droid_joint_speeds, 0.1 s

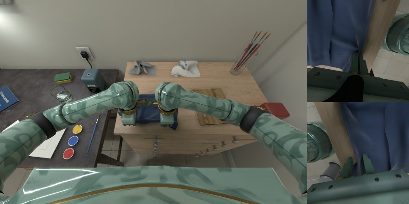R joints 53 21 -73 114 99 -131 39, 352 -51 835, -1 0 -100, 100 0 -1, 30. L joints 49 27 -67 120 101 -135 38, 353 92 842, 0 1 -100, -100 0 0, 2. Torso joints 318. Base. Head 0 58. Camera 143 0 1339, 53 0 -85, 0 -100 0

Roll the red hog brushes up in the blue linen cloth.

[0.00, 0.00, 0.00, 0.00, 0.00, 0.00, 0.00, 0.79, 0.00, 0.00, 0.00, 0.00, 0.00, 0.00, 0.00, 0.97, 0.000, 0.000, 0.000, 0.00, 0.00, 0.00]
